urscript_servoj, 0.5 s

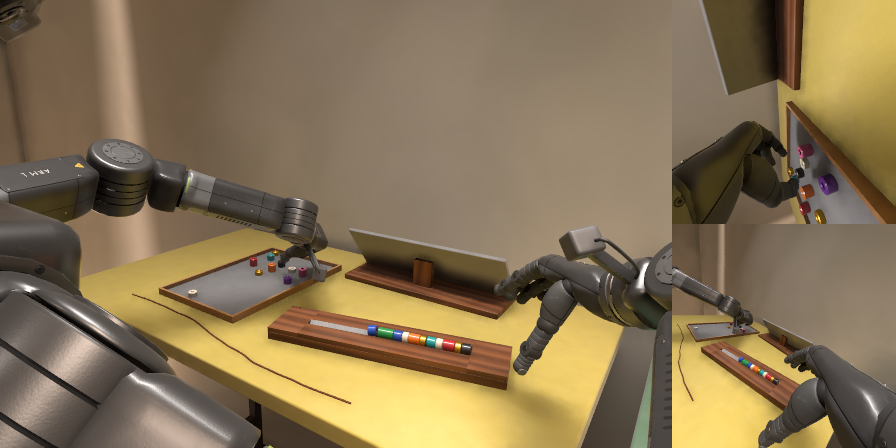R joints 47 53 -9 91 102 -73 -12, 546 -292 134, 1 58 -81, 81 47 35, 96, tips 15 -12 123, 21 106 124, 4 106 125, -13 107 122, -28 104 102. L joints 105 14 -119 54 44 -66 35, 757 254 43, 13 78 -61, -99 17 0, 22, tips 15 -21 124, 15 -72 125, 7 -44 74, -10 -40 66, -22 -39 60. Torso joints 169. Base. Camera -7 -450 407, 76 59 -27, 61 -79 0
servoj([0.8290, 0.9253, -0.1627, 1.5945, 1.7801, -1.2758, -0.2043]) # right
rq_move(0) # right
set_thumb([0.015, -0.012, 0.123]) # right
set_index([0.021, 0.106, 0.124]) # right
set_middle([0.004, 0.106, 0.125]) # right
set_ring([-0.013, 0.107, 0.122]) # right
set_little([-0.028, 0.104, 0.102]) # right
servoj([1.8283, 0.2379, -2.0757, 0.9505, 0.7750, -1.1526, 0.6107]) # left
rq_move(197) # left
set_thumb([0.015, -0.021, 0.124]) # left
set_index([0.015, -0.072, 0.125]) # left
set_middle([0.007, -0.044, 0.074]) # left
set_ring([-0.010, -0.040, 0.066]) # left
set_little([-0.022, -0.039, 0.060]) # left
set_torso([0.169])
set_base([0.000, 0.000, 0.0000])

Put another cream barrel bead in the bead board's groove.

servoj([0.8290, 0.9249, -0.1631, 1.5936, 1.7801, -1.2759, -0.2049]) # right
servoj([1.8018, 0.2295, -2.0842, 0.9320, 0.7499, -1.1411, 0.6266]) # left
rq_move(208) # left
set_thumb([0.015, -0.025, 0.124]) # left
set_index([0.015, -0.068, 0.125]) # left
set_middle([0.007, -0.044, 0.073]) # left
set_little([-0.021, -0.039, 0.060]) # left
set_base([0.000, 0.000, -0.0002])
